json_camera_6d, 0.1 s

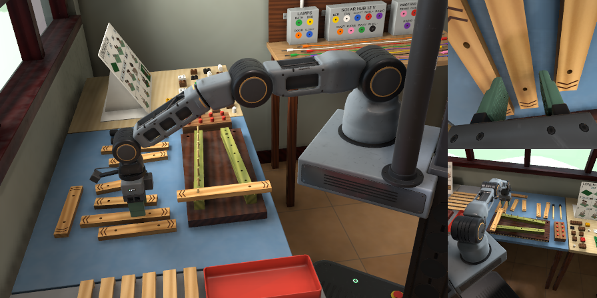R -229 152 1246, 5 86 52, -9 -51 86, 46. Base. Camera 805, -5 -86 -52
{"arm": {"position": [-0.229, 0.152, 1.246], "rotation": [-0.994, 0.094, -0.052, -0.093, -0.509, 0.856], "gripper": 0.046}, "base": [0.000, 0.000, 0.000]}

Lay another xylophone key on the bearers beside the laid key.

{"arm": {"position": [-0.229, 0.153, 1.247], "rotation": [-0.994, 0.091, -0.055, -0.094, -0.509, 0.856], "gripper": 0.046}, "base": [0.000, 0.000, 0.000]}
